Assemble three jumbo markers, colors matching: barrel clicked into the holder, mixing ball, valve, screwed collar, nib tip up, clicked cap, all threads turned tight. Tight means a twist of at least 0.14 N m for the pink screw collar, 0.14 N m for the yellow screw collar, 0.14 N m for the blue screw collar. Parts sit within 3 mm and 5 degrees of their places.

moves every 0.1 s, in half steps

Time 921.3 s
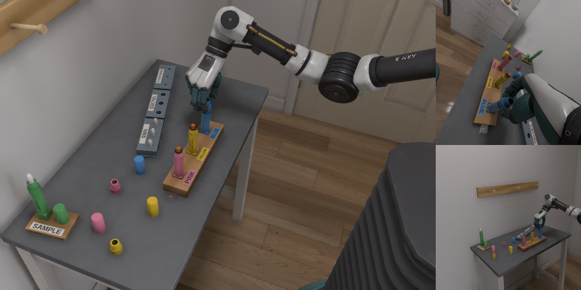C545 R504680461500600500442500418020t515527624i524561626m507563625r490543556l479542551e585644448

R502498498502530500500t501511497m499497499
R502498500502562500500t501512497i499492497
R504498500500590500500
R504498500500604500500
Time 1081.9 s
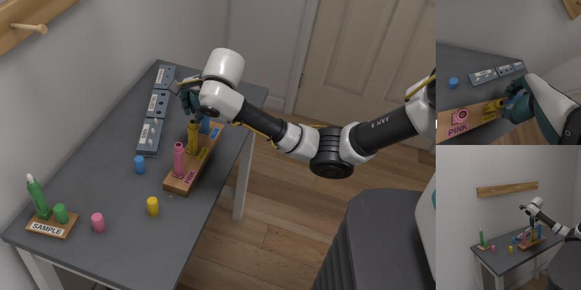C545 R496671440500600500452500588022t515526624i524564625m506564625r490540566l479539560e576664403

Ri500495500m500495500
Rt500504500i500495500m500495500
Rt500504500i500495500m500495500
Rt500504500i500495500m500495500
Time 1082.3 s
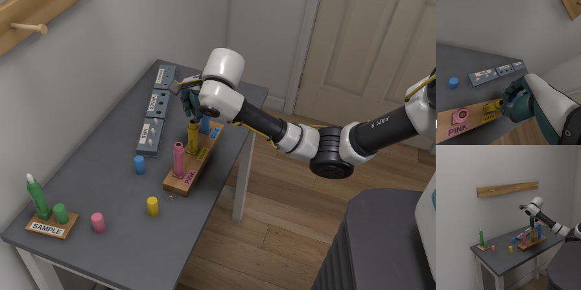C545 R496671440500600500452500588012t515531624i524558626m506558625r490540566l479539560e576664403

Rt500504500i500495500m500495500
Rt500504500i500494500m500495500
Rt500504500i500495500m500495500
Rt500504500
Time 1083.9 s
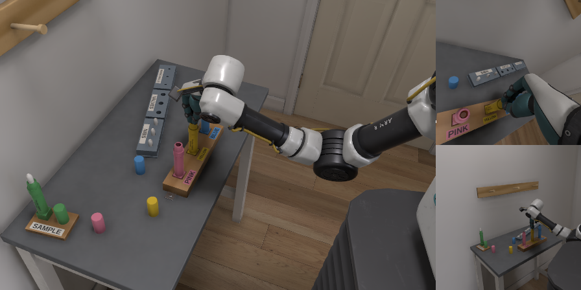C545 R496674440499600501452498588000t515540624i523548624m506548624r490541561l479540555e577665403

Rt501510497i499498500m499497499r500501499l500500499
Ri499496499m499496499r500501498l500501498
R504522496t501508498i499498500m500497500
R504512496l500500499
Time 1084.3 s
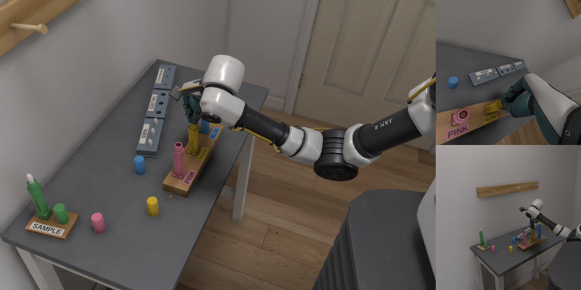C545 R496674440499600501452499588000t515540624i523546624m506547624r490542559l478541553e577665403

R502504496m500500499
R500496496t501509497i499498499m500497499
Rt501510496i499496498
R502496496i499498499m500497499r499501499l500500499
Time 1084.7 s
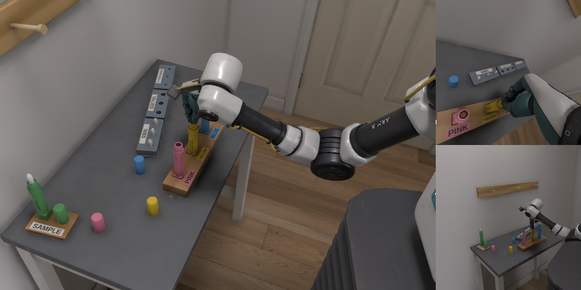C545 R496674440501600500452500588000t515540624i523548625m507548625r490542559l478541553e576665403

Rt501511496i499497498m499497497r499501498l500501499
Rl500501498
Rr500501498
R502490498t501508497i499498499m500498499r500500499l501500500
R502478498t501499499i500505500m500506500r500500502l501499503
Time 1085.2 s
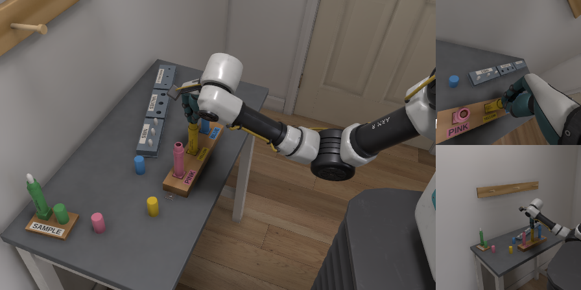C545 R496674440501600500452500588000t515542624i523549625m506549624r490543557l478542551e576664403

R496470502502498500500t500489501i501513501m500514501r500498507l501497505
R489470509502496500500t500486501i502516501m500516501r500497506l500499504
R474484522500494500500i500512501r500498506l500499502
R459500536500494500500r500499503l500500502
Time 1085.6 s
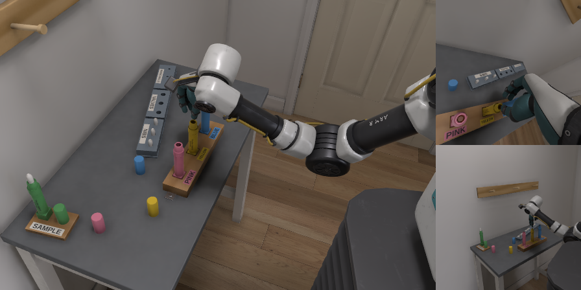C545 R493669442501600501450500586020t515530624i525564626m506565625r490540563l478540556e573662405

R446518549500492500500r500500502
R437530558500490502500r500500502
R433538562500488502500l501500502
R433542562500488502500
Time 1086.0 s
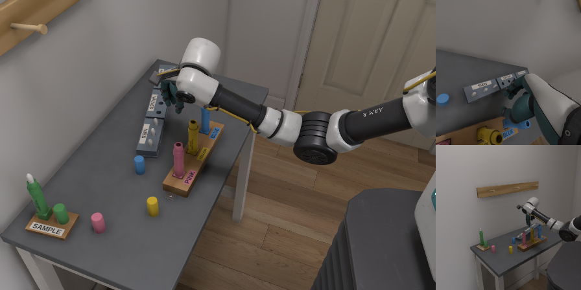C545 R481675454501600500444501583023t515528624i523566626m506566625r490540566l478539558e565656408

R437544558502488502500
R444546551502490502500l500500501
R457546538502490502500
R470542527500492502500
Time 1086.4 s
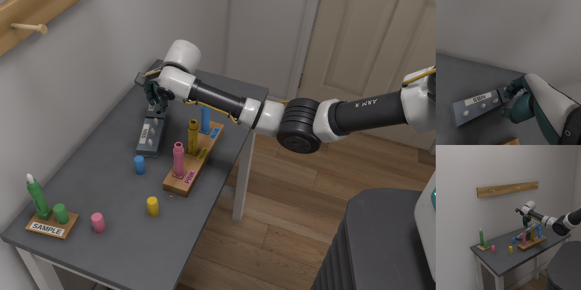C545 R470685465501600500438501578023t515528624i523566626m506566625r490540567l479539559e556649409

R481534516500494502500
R491524507
R498514500
hold
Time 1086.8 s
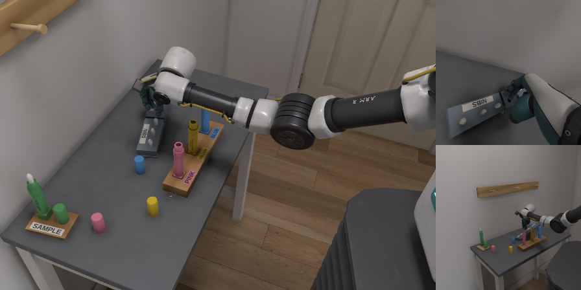C545 R467691467501600500436501577023t515528624i523566626m506566625r490540567l479539560e553646408

hold
hold
R504498496
R506500495
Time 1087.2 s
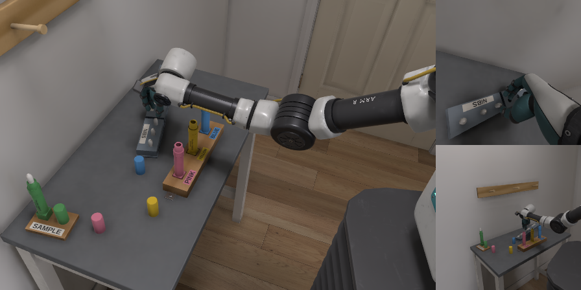C545 R467692467501600500436500577023t515528624i523566626m506566625r490540567l479539560e553646408

R506506495502498502500
R504512498
R504520498500500500500
R502524498
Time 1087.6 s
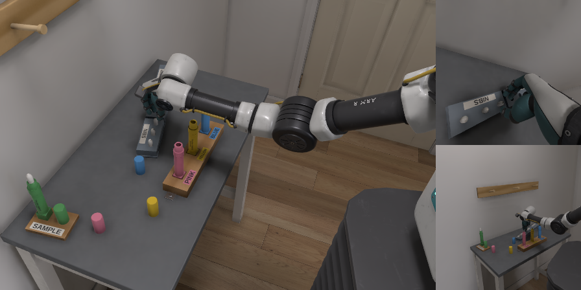C545 R468695467500600500436500576023t515528624i523566626m506566625r490540567l479539560e554648408

R502524498
R502524498
R502518498
R502512498
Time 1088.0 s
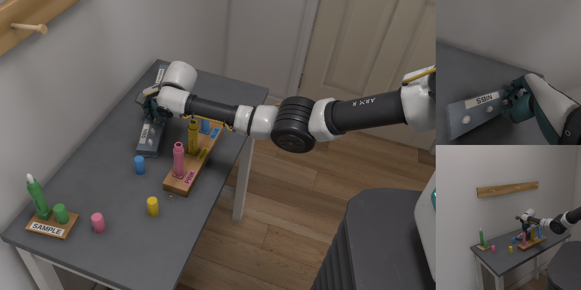C545 R467701467500600500436500577023t515528624i523566626m506566625r490540567l479539560e553647407

R502504498
hold
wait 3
Rt500505500i500494500m500495500
hold
